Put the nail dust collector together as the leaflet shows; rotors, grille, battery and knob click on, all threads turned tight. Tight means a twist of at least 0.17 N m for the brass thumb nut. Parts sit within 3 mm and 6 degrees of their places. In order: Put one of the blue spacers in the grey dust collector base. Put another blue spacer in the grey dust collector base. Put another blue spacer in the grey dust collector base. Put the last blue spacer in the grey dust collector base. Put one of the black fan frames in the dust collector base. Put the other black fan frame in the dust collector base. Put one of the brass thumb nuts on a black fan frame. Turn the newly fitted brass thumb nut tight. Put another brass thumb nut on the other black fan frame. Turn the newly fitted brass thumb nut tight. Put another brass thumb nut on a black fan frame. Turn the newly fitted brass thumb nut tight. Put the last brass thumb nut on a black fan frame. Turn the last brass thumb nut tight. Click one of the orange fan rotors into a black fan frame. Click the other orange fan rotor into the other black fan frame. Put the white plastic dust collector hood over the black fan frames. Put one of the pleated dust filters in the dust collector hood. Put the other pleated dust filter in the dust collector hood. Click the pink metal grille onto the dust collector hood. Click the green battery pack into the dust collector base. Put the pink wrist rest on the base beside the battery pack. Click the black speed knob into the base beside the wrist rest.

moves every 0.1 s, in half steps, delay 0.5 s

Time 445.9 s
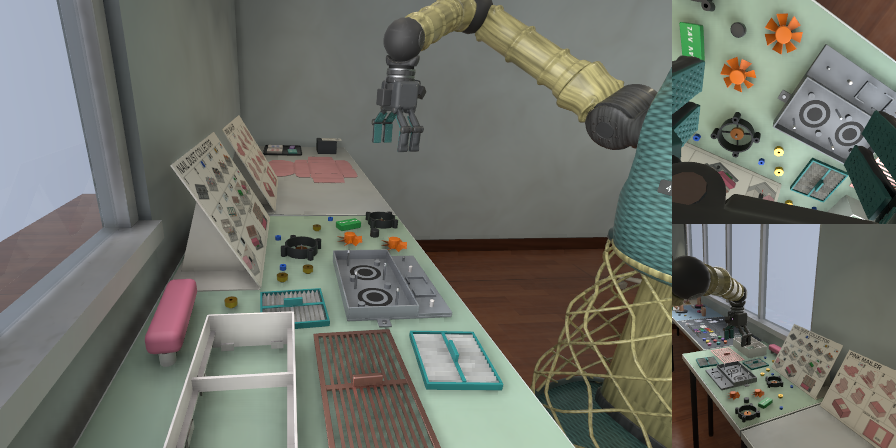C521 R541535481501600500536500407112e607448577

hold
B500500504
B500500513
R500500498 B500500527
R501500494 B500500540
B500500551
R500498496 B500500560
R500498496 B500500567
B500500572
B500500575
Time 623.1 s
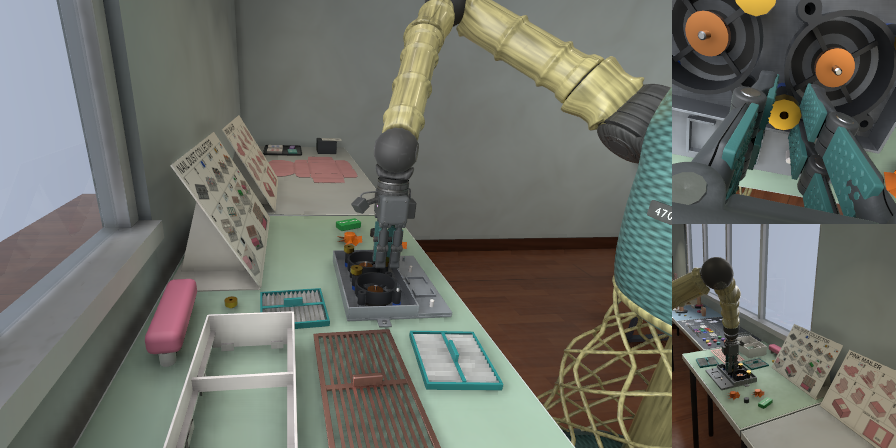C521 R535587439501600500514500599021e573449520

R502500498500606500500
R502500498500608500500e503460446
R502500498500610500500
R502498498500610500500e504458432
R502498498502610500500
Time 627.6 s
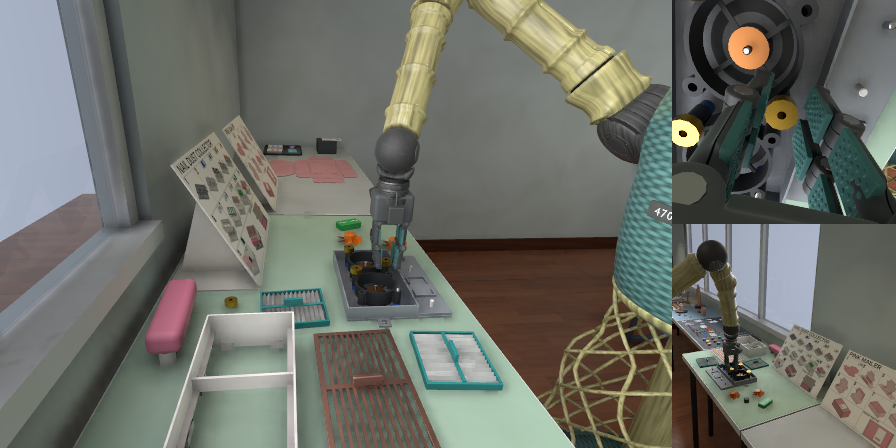C521 R535587439501600501597499525028e573439509

R500500498500396500500e500532530
R500500498500396500500
R502500500500396500500e501526526
R500500500500396500500
R500500500500422500500e500520518
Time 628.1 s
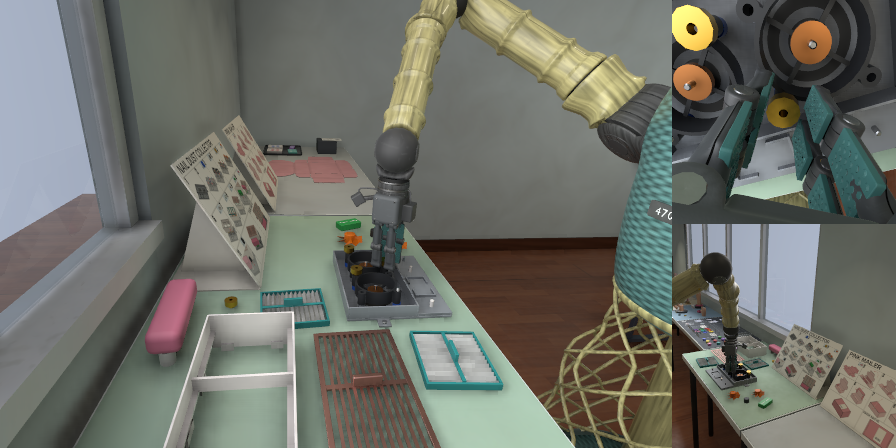C521 R535587439501600501531499595028e573448519

R500500498500464498500
hold
hold
R500500500500502500490
R500500500500504500500
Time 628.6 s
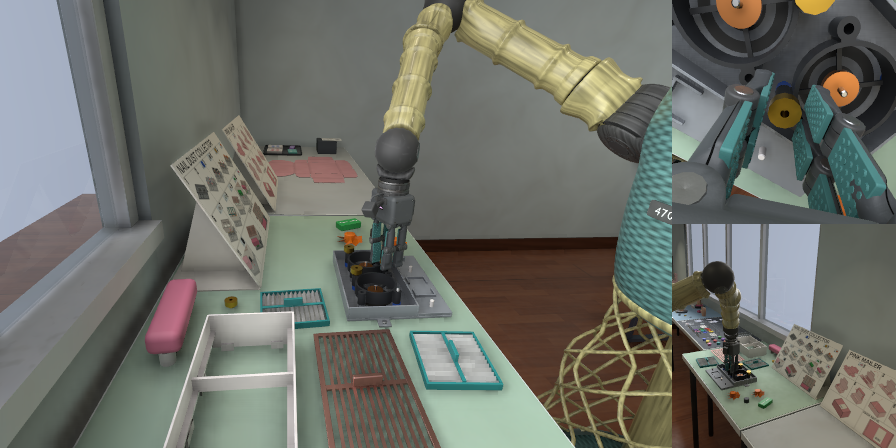C521 R535587439501600501443500582028e573455525

R500500500500512500500
R502498498500548502500
R502498498500586502500e502480484
R502498498500602500496
R502498498500604500500
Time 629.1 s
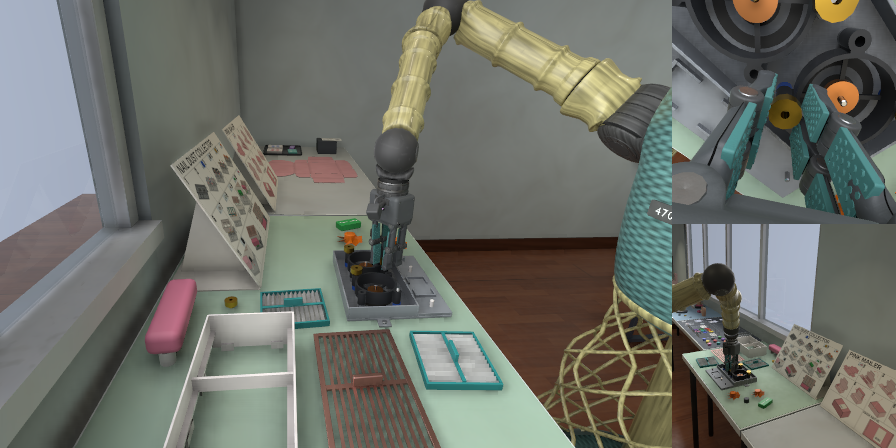C521 R535587439501600501441500581021e573456526

R502498498500604500500e501474476
R502498498500606500500
R502498498500606500500e500470470
R502498498500606500500
R502498498500606500500e503464460
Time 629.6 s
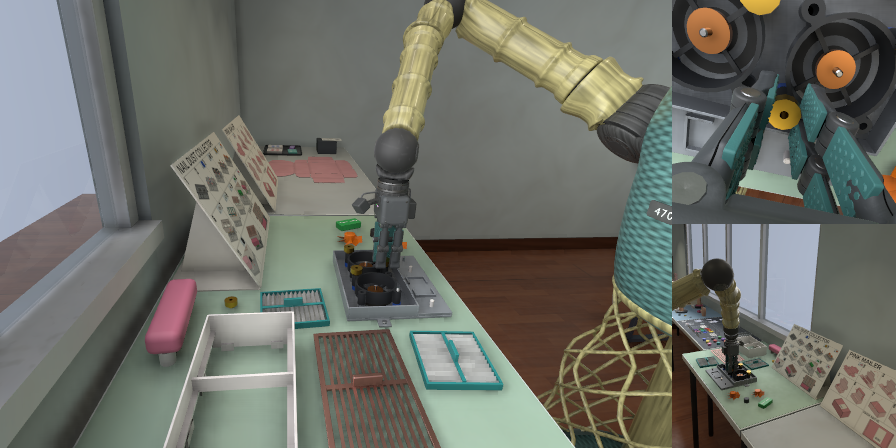C521 R535587439501600500510500599021e573450521

R502498498500608500500
R502498498500610500500e502460450
R502498498500610500500
R502498498502612500500e504456436
R502498498502610500500
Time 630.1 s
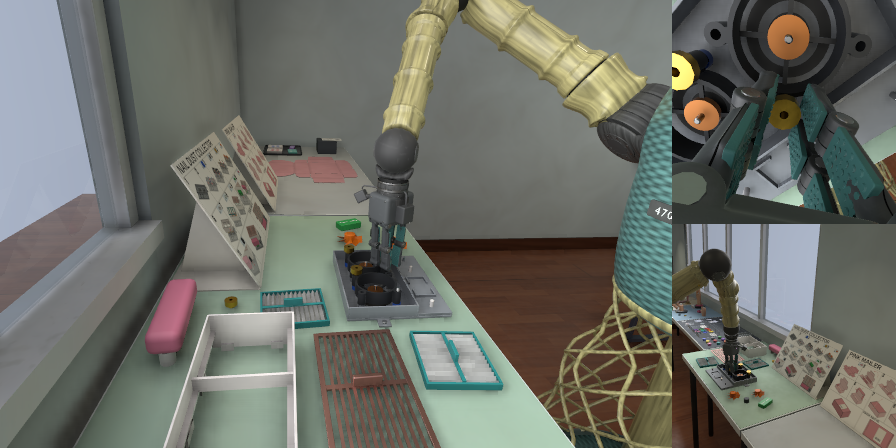C521 R535587439501600500589499546021e573442512

R504498499500610500500
R504498499500612500500
R504498499502610498500e507462414
R504498497502610498500
R504498497502610500500
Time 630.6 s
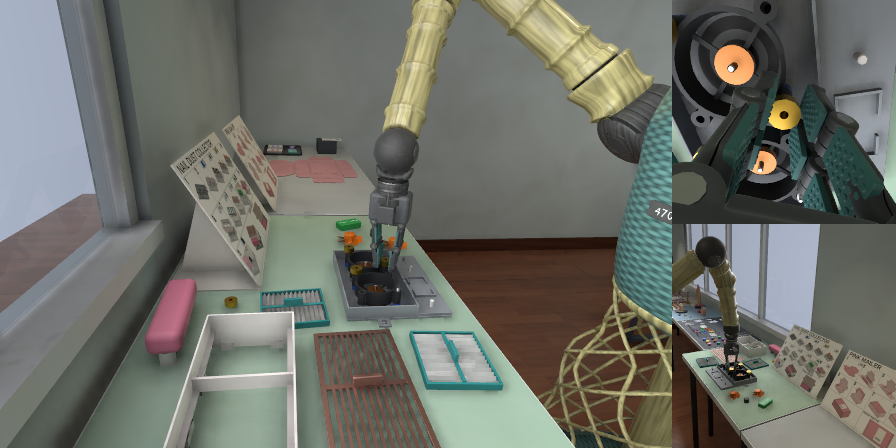C521 R535588439501600500585499447021e573431497

R504498497502610500500e508476418
R504498497500612500500
R504498499500610498500
R504498497500610498500
R504498497502610500500
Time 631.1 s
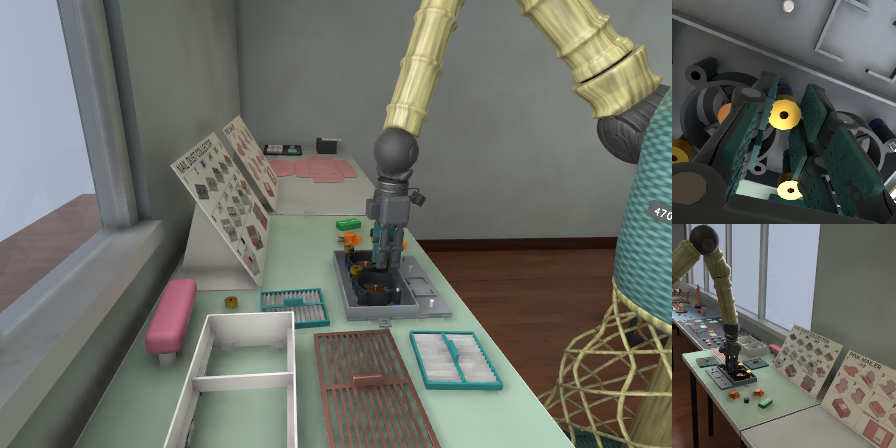C521 R535588439501600500498500400021e575421473

R504498497502582500500
R504498497500540500500
hold
hold
R504498497500502498515
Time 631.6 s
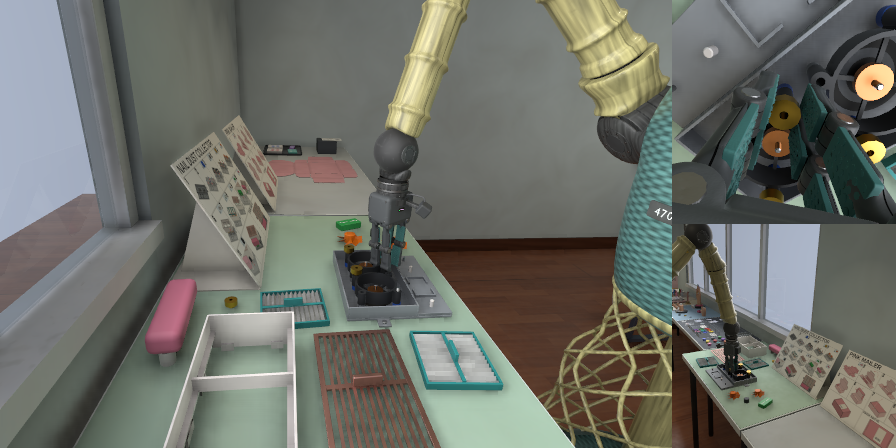C521 R535588439501600500413501451021e576417454

hold
hold
R500498502
R500500502
hold
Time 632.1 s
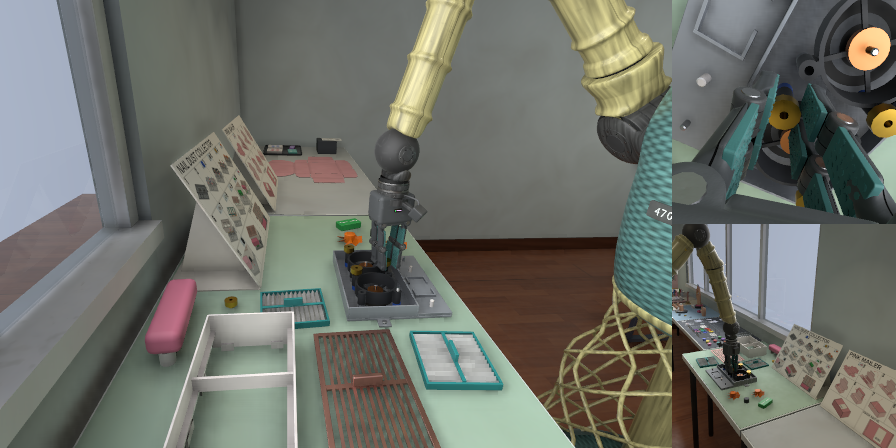C521 R535588439500600501406501466023e577417450

hold
R500496500
R498478500
R494460497500496500500e525476523
R473456489500482500500e518482530
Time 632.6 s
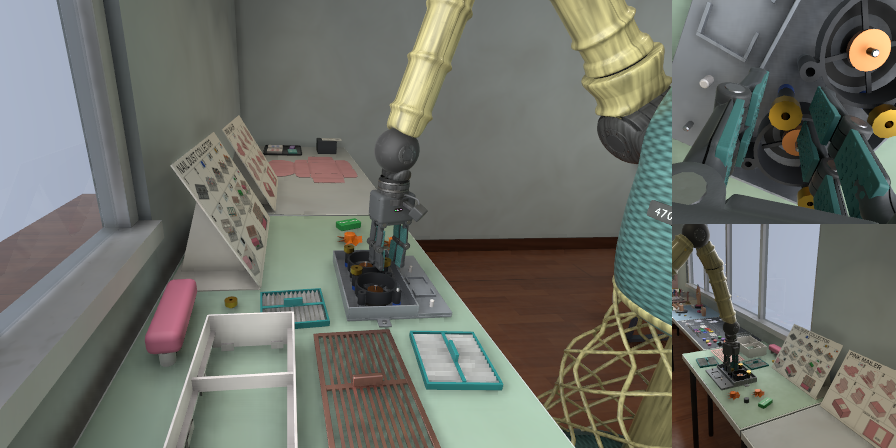C521 R535587439501600501406501466036e577417450

R448466479500464500500e499500528
R425488471500448498500
R409504467500440498500
R405510468500436498500
R407508468500436500500
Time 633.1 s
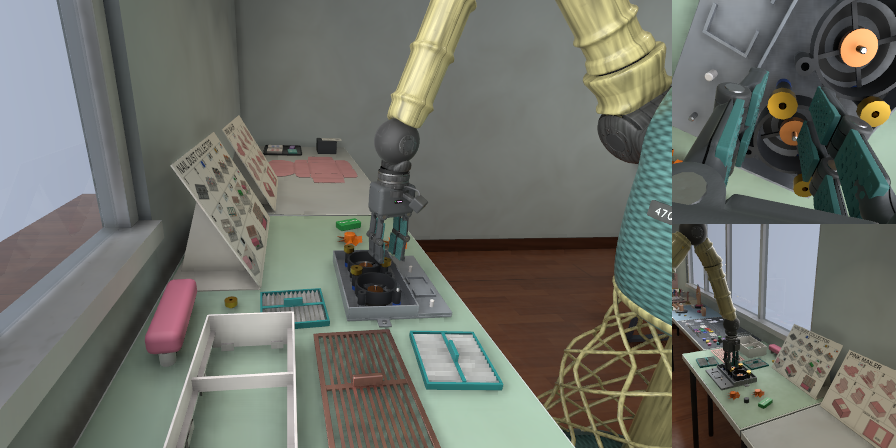C521 R533580438501600501408501461036e581414454

R407508466500436500500e450558530
R406508464500436500500e448564528
R404510462500436500500e449568524
R406508462500434502500e449570518
R408508464500436502500e452570512
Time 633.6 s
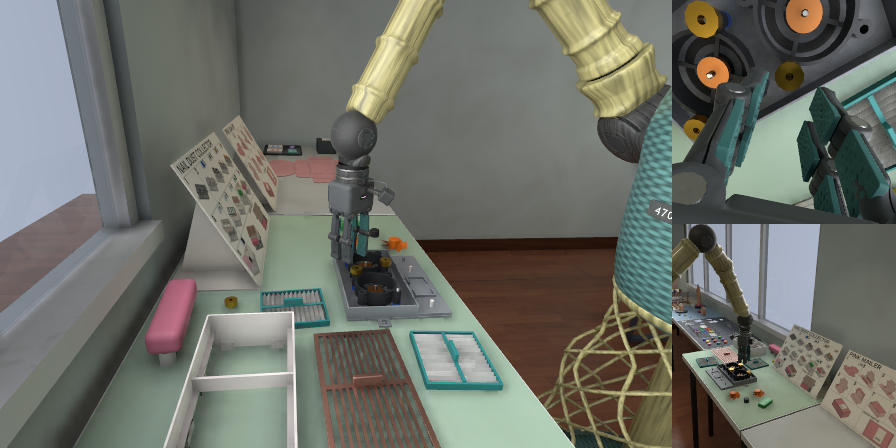C521 R512580431503600501438503422036e572421461

R407508466500436500500e453574506
R405510466500436500500e454578500
R407512466500436500500e457580493
R417518470500442502500e462576485
R433524474500452502500e466570482
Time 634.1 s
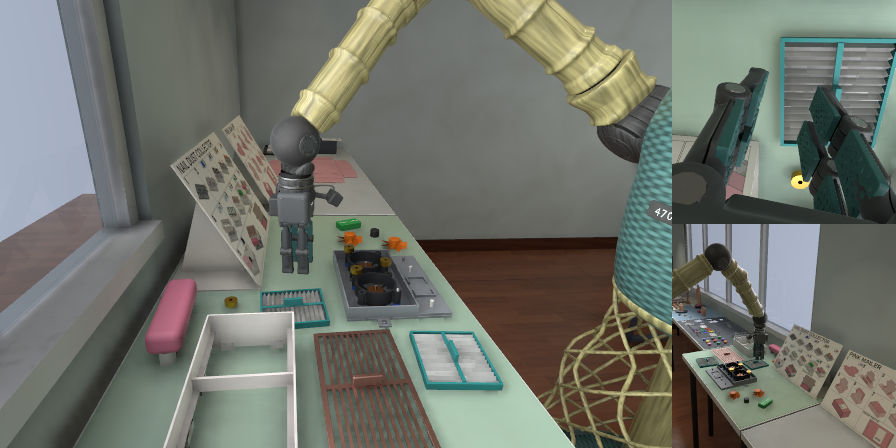C521 R483582421502600503500503400036e556443469

R458530481500470502500e476552485
R481534488500486502500e485534488
R495522493
hold
hold
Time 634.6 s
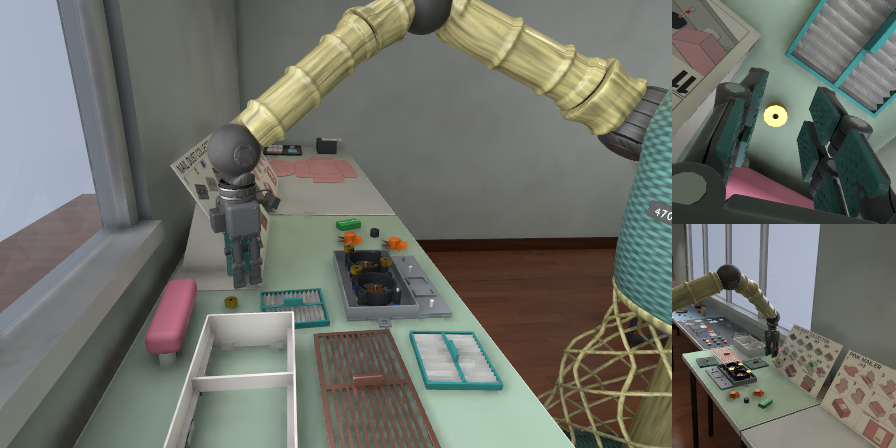C521 R460587413502600504553502415036e544465467

hold
R500514498
R500528496
R500534496
R500526500
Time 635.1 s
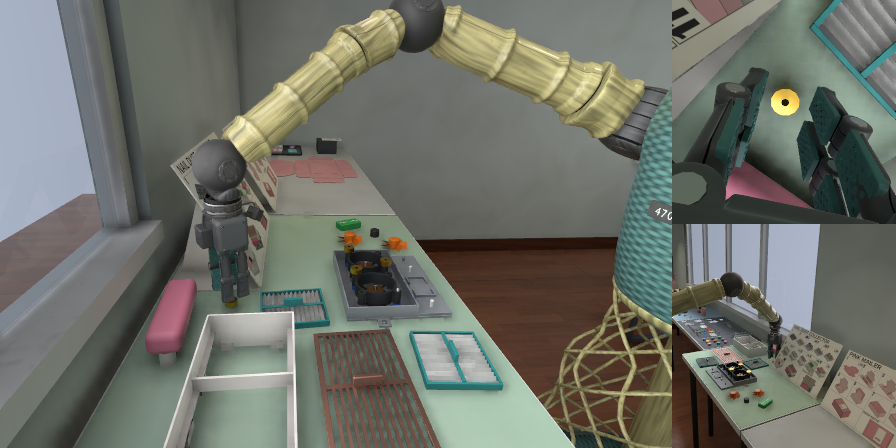C521 R457591412501600504558502419036e542469465

R500514500
hold
hold
hold
R500500498500500500482
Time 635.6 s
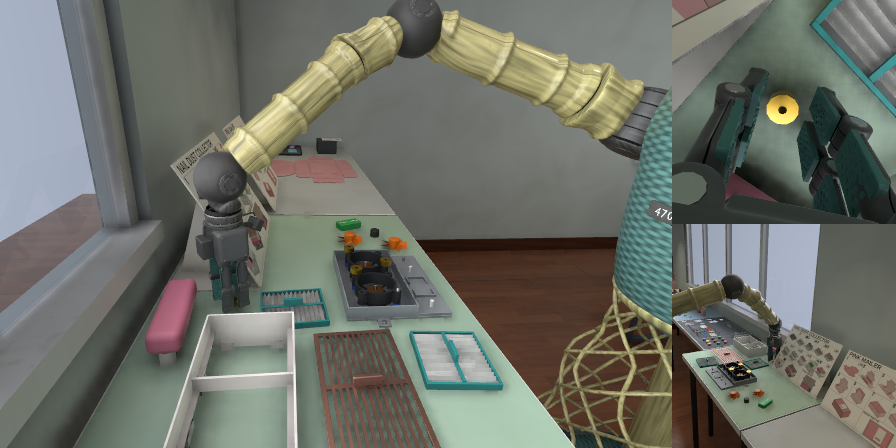C521 R457598411501600504558502419036e541473464

hold
hold
hold
R502498500
R502498500500500500496
hold
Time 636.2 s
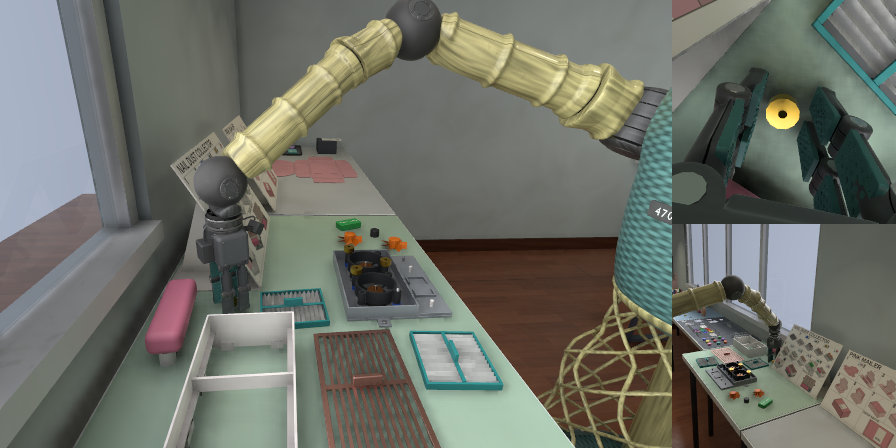C521 R457598411501600504558502419032e541473463

hold
R504478500500496500500
R512460499500488500500
R536456500500466500500e516462532
R558468501502446498500e519462543
